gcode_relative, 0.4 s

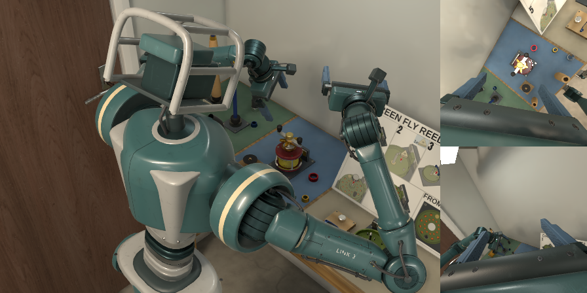R 410 -155 555, 72 69 -7, 68 -72 -14, 110. L 501 169 269, 39 -5 -92, -87 -36 -35, 109. Base. Camera -534 -838 1336, 48 59 -65, 75 -66 -4

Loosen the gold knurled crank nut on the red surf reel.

T2 G91 G1 X7.4 Y-4.5 Z-18.7 A8.9 B4.7 C-24.1 S51.3
